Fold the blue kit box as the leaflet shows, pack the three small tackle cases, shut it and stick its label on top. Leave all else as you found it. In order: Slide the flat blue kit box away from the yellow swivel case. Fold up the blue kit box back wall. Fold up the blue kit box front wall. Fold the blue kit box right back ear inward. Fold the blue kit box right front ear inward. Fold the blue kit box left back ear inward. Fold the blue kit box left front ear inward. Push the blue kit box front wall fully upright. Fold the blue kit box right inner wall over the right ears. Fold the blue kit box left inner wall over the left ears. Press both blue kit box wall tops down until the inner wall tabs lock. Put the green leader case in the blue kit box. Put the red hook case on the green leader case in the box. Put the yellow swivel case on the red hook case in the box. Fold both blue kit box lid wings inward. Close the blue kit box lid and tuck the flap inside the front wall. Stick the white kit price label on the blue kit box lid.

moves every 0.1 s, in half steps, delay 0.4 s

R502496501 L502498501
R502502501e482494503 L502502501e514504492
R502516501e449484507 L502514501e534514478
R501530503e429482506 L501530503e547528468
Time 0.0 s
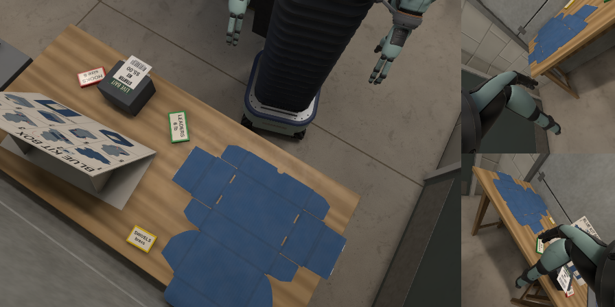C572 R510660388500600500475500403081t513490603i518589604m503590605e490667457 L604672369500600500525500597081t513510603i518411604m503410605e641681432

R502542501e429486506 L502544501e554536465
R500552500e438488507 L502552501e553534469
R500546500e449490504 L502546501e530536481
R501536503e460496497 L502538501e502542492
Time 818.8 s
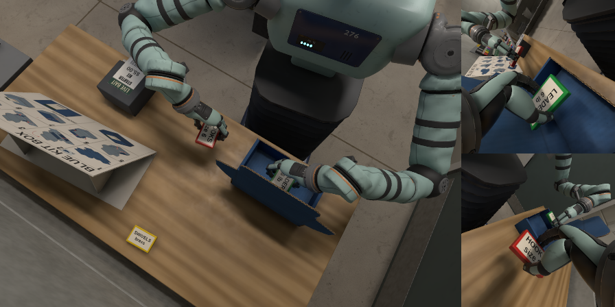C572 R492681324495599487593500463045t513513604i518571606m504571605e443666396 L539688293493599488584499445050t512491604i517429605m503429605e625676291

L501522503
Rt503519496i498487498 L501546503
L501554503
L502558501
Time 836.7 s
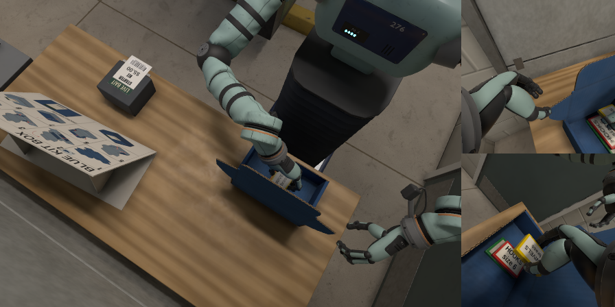C572 R539688293492599488584500445044t513514605i518571608m503569606e495670371 L566662256452582532552498585030t513482604i517439605m503439605e664660280

R501520503
R501512503
R499508502
R499502502
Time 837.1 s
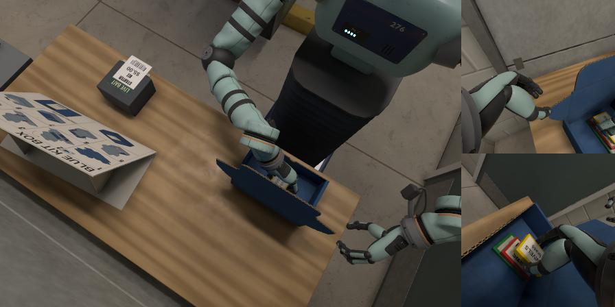C572 R539701293492599489583500445044t513514605i518571608m503569606e498677375 L566662256452582532552498585030t513482604i517439605m503439605e664660280

hold
hold
Rt499508499m500492499
R501496503t500499500i500499500m500499500
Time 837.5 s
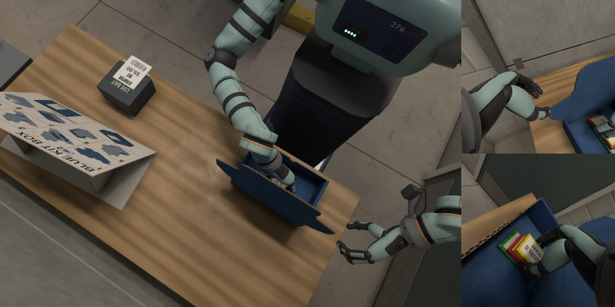C572 R539705293492599488583500445044t513514605i518571608m503569606e499679376 L566662256452582532552498585030t513482604i517439605m503439605e664660280

R501494503i500501500m500501500
R501488503t500499500i500502501m500502500
R501466505t500499500i500503501m500502500
R504444509t500498500i500503500m500502500e488480488
R506436510t500490500i500510498m500508500e488474486
R504440509t500489500i500512497m500507499e486470485
R503462507e492480490
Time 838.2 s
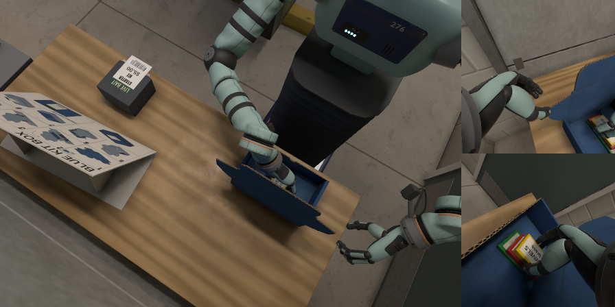C572 R539704293492599488583500445047t513512605i518572608m503571606e499679376 L566662256452582532552498585030t513482604i517439605m503439605e664660280

R501484503e499494495
Ri500503499
R501498503i500502499
R493498508501504498500t500502500i500503499m500497500
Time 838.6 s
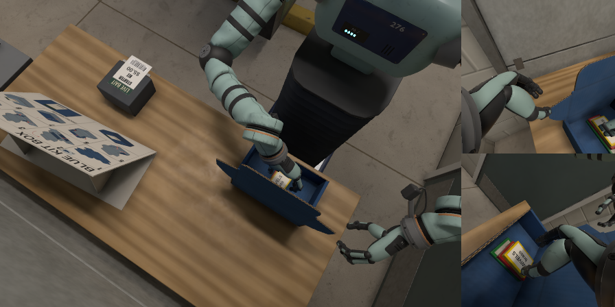C572 R540691295492599488583500445062t513504605i518580607m503577606e496673373 L566662256452582532552498585030t513482604i517439605m503439605e664660280

R454494531503522488500t500508500i500498499m500491500
R413490555505542475500t500511500i500495499m500488500
R396490569507552469500t500511500m500488500e455516606 L497496505
R392490571507554469500t500510500i500497498m500490500e463512608
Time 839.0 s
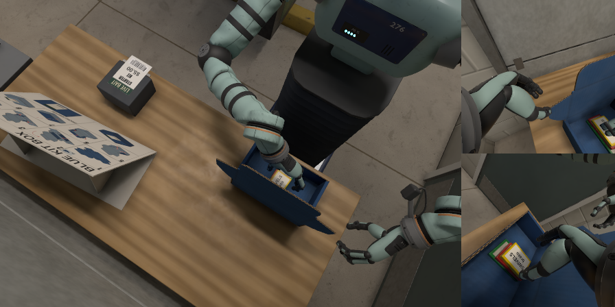C572 R540690295492599488583500445067t513500605i517581607m503579605e495672373 L566662256452582532552498585030t513482604i517439605m503439605e664660280

R395490567509554470500t500505500i500495499m500495500e470502605
R396490566509552470500i500491500m500497500e478496603
R400490562509552470500t500503500i500489500e485490596
R408486552509554470500t499500500i501493500e490486580
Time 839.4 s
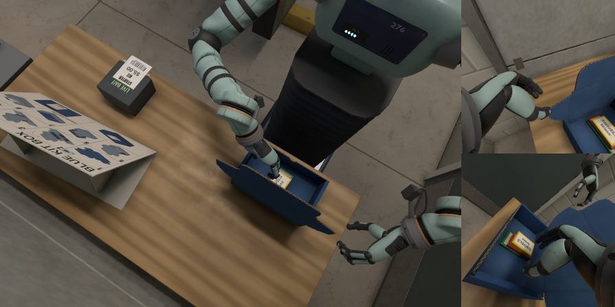C572 R525689305505600492564491424049t513510605i517575607m503567605e487675389 L566662256452582532552498585030t513482604i517439605m503439605e664660280

R429470525509554470500t500506499i500500499m500497500e489480545
R454452491507556472500t500502500i500497500m500499500e484474507
R482434456509556473500t500504499i500496499e479468469
R502422431507556472500t500508498i500491499m500498499e478460440
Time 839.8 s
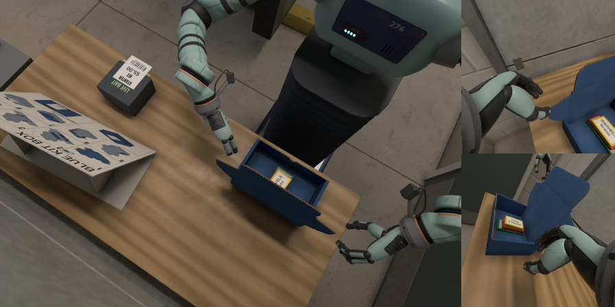C572 R503687320526596492526485405036t513515605i517567606m503561605e482674413 L566662256452582532552498585030t513482604i517439605m503439605e663660280

R509416422507558472500t500499500i501500500m500501500e481454426
R511422430506554474500i500500501e487456425
R508450458502534485500
R504480489500512496500
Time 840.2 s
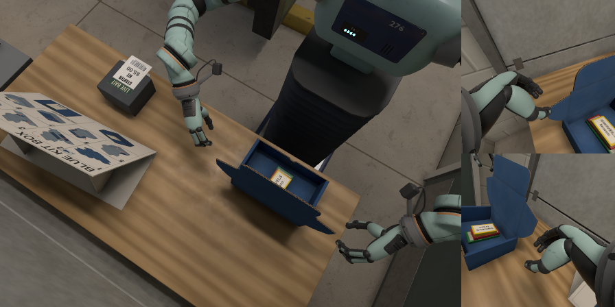C572 R492677318542589483481490402030t513519604i518563605m503560605e479669417 L566662257452582531552498585030t513482604i517439605m503439605e663660280

hold
hold
hold
hold
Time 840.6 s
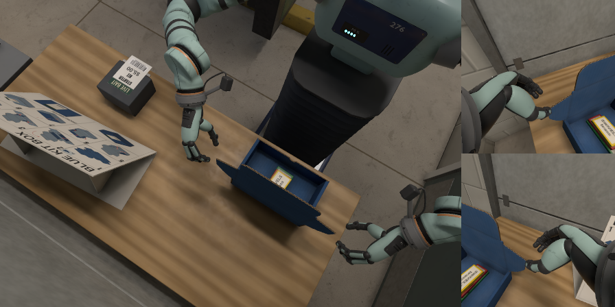C572 R493662304549582470446501416029t513519604i518561606m503561605e475660403 L566662256452582532552498585030t513482604i517439605m503439605e663660280

R503498499
hold
hold
hold
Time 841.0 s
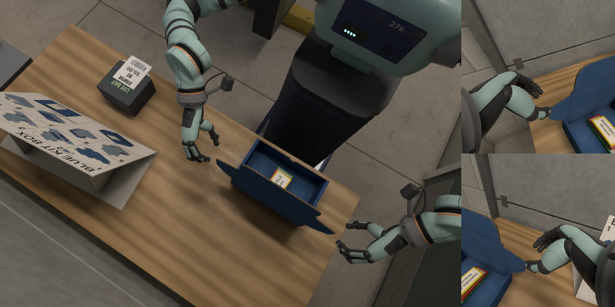C572 R493662304549582470446501416030t513518604i518560606m503561605e475659403 L566662256452582531552498585030t513482604i517439605m503439605e663660280

R514518492t500505500i500493500m500495500 L490516508500502500500t500496500i500504500m500504500
R526538483500498500500 L482536515e482534510
R532546482t500505500i500493499m500495500 L476544516500502500500m500504500
R530544485t500504500i500493499m500495500 L475544518t500497500i500503500m500504500
R522530490t500504500i500494500m500495500 L482532515i500503500m500504500
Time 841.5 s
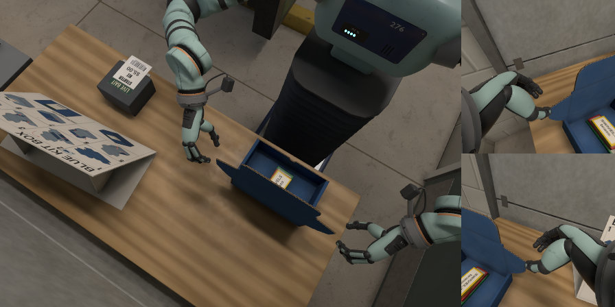C572 R494662303549582470446501416030t513518604i518560606m503561605e475659402 L566662256452582532552498585030t513482604i517439605m503439605e663660280

R514516497m500495500 L489516510t500497500i500503500m500504500
R507506500t500504500i500495500m500495500 L496506507i500503500m500504500
Rt500504500i500494500m500495500 Lt499497500i500504500m500504500
Rt500504500i500494500m500495500 Lt499497500m500504500
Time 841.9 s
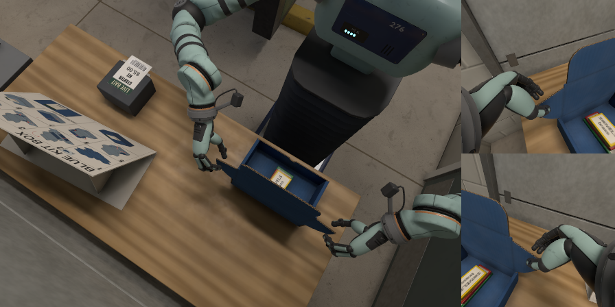C572 R500673299549582471446502416016t513524604i518551605m503554605e479667399 L560672260453582533554497584020t513477604i517444605m503444605e659668283

Rt500504500m500495500 Lt500497500i500504500m500505500
Rt500505500m500495500 Lt500497500i500504500m500505500
R502496504500502500500t500501500i500497499m500499500 L502496501499498502500t500497500i500504500m500505500
R505496508500512500500t500508497i499492497m500498498 L504496505499488502500t500497500i500504500m500505500
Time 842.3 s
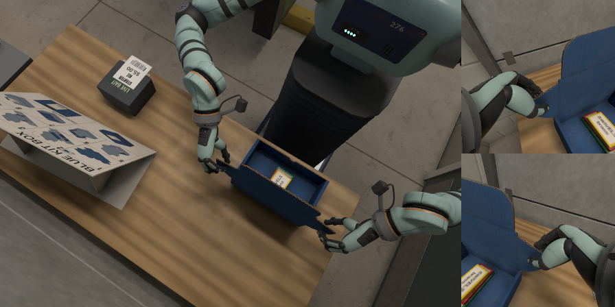C572 R501674298549582470446502416005t513529604i518545606m503548605e480668399 L559674261453582532554498584013t513474604i517448605m503449605e659669283

R507496511500524500500t501516494i499488495m501496497 L507496511498476499500t500497500i500504500
R512498514500542500500t502521491i498486494m501495497e507512497 L508498519499458497500t500496500i500504500m500501500
R519498518502558501500i498488494e512516484 L508498526500444500500t500499500
R524498519502566501500t503522490i496488494m500494497e519516465 L506498529500436500500t501493498i500503498m500504498e460518504
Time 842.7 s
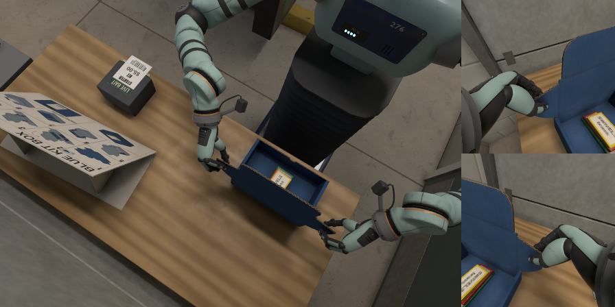C572 R501674299548582470445502417001t513530605i518542606m503544606e480668399 L559674261452582531552498585005t513471604i517452605m503455605e659669284

R527498514499568502500t504521491m500492496e529520447 L504498528498432499500t502486495i500507496m501508496e437522504
R529498510499570502500e548532428 L499498530498430499500t504481492i499509495m501510495e416532513
R533498508499570502500e596570413 L493498531497432501500t505483493m501512494e381568550
R536496503496566502500t507519493m500488495e667610411 L488496532496436502500i499509496m500514493e353602606
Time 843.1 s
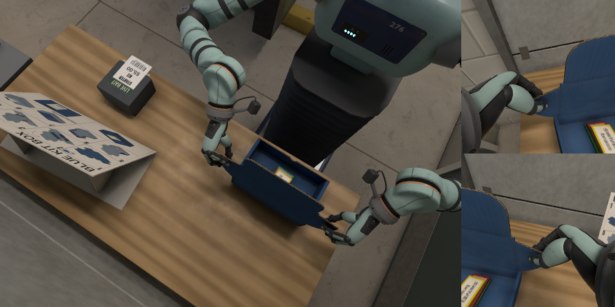C572 R503674301537582457423502436000t512531604i519540605m504544605e481669398 L561674263445582516526498597002t512470605i517456605m503455606e658670284

R537498501496558502500t506518493i497486493m500490496e713608424 L485496533496444502500t506485494m499512494e349598643
R536502503498538503500e657560456 L488500532497466501500e400556608
R533502503498514503500m501494497e562518486 L490502529497488501500e462518547
R527502498495502504500e517504499 L487502522495498501500
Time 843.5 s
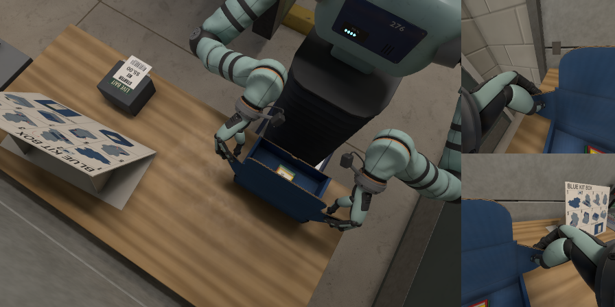C572 R507674303510582444401501484000t509534603i519540605m504547606e493679385 L561674268445582486474499597000t508465602i516457604m505453607e641680289

R524504495t501519491i497481491m500497498 L486504520495500501500
R522504494496498502500 L485504517496500502500i502513495m503509496
R520504493496496502500 L487504513498502503500e499504506
R515504495t498518492m500498499 L492504509499502502500t501483493m502505498
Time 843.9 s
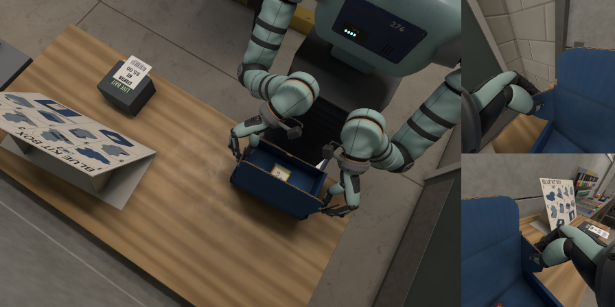C572 R513674304491580441401499514000t513533604i518545606m504542605e524694374 L560674273449580469449501586000t508465602i515456604m501454607e620694311

Lt496483492i495516492m500502499
R509502496t496517492
hold
Lt497484493i503517493m501505498
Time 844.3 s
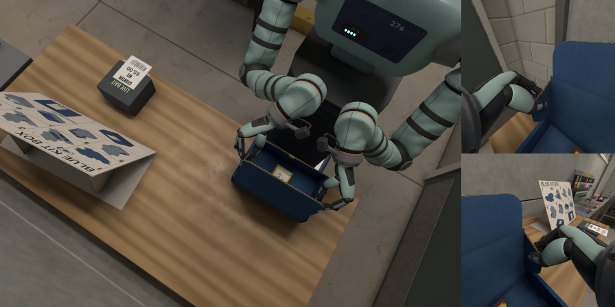C572 R516674303488578438401496515000t515534604i519548607m503542604e525694375 L558675276448578465448503585000t516466604i522452606m504458605e620695313

Rt495518492
R508502498500496500500 Lt496485493i503516494
R511506504493496503500e491506515 L498504511494504506500
R518512513486496508500m501499500e483512532 L504510521485504510500e540508491
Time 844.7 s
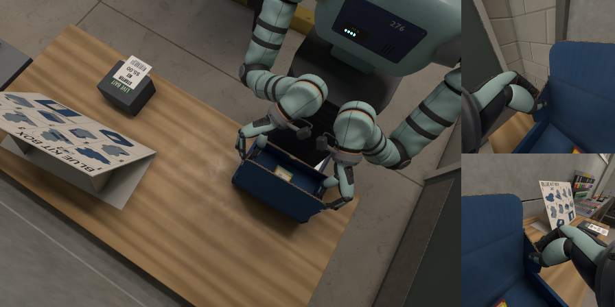C572 R516675303488578438401497514000t514534604i519548607m503542605e525694375 L557675276448578465448504585000t513465603i513452605m503456606e620695313

R522518518480496514500e468514546 L509516528480504514500t493485492i498518492m500505498e555514493
R523524523474496517500t494518492e460512555 L511522532475504518500e567510489
R522532525471496518500e460512563 L511528532473504519500e572510489
R523536523471494518500e466510561 L509534531470506519500e570508495
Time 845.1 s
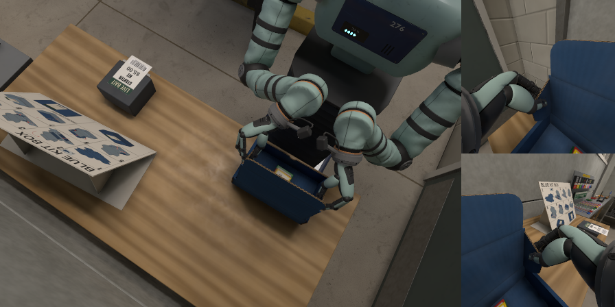C572 R517675304486575435401495515000t514534604i519548607m503542605e523696379 L558675277446575462448506585000t514465603i519451606m504456606e625696312

R521540520473494519500e474510559 L509536528468506518500e565508504
R518542517473496519500e492512560 L506538525469504517500i493518491m500503498e557512518
R515544514473496519500e511518563 L504540521471504518500e550518537
R513542510473494519500t493517491e528524566 L503540518472504516500e545524553
